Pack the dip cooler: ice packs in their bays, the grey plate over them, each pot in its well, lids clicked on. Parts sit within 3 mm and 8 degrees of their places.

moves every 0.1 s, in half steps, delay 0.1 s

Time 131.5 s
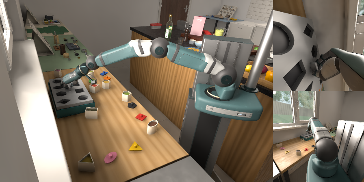C529 R409641507468579553412497452007t515535624i524557625m506557625e532570482

R501532502
R501534502
hold
hold
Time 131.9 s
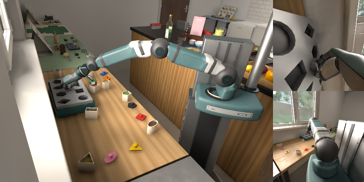C529 R409641507467578553412495452007t514535624i523556625m506557625e532571482

R501522502
R501510502
R501496502
R501484502
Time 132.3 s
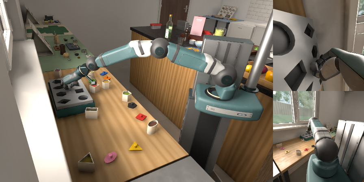C529 R409641507468579553412496452007t515535624i524557625m506557625e532570482

R501474502
R502470499
R502480499
hold
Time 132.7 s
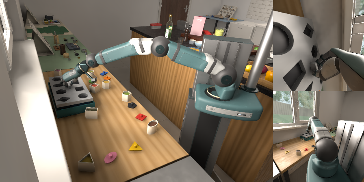C529 R409636507468579553412497452007t515535624i524557625m506557625e533568482

hold
hold
hold
Rt500516495i498492497m500494497
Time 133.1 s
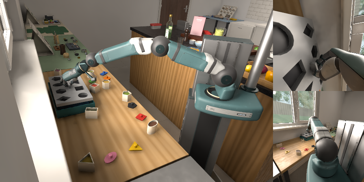C529 R409636507469579553412497452007t515535624i524557625m506557625e533567482

hold
hold
R500506500500500497500
R500514500502498496500
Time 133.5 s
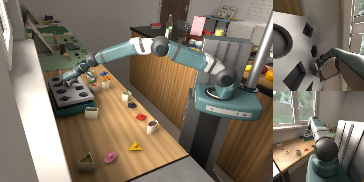C529 R409636507469579553412497452007t515535624i524557625m507558625e533567482

R500516500
R500516500
R500518500
R500522500
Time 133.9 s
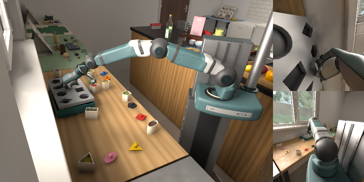C529 R409640507470579553413499451007t515536624i524557625m507558625e532570482

R502524499
R503532500
R503532500
Rt503516494
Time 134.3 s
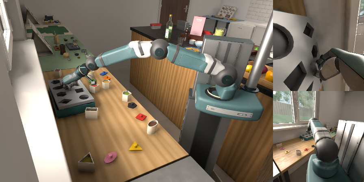C529 R409641507468578553413497451007t513535624i523556625m507557625e532571482

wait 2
R501520502
R501508502
R503494500
R503482500
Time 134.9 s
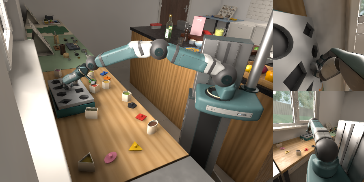C529 R409641507469579553413498451007t514535624i523556625m507557625e532571482

R501472502
R501470502
R502482499
R500492500
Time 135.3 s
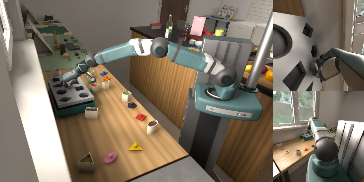C529 R409637508469579553413499451007t515535624i524557625m507557625e533569482

hold
hold
hold
R502498499
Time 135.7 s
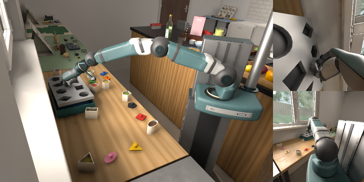C529 R409636508470579553413499451007t515535624i524557625m507557625e533569482

hold
hold
R500498500498502501500
R501500502496504501500
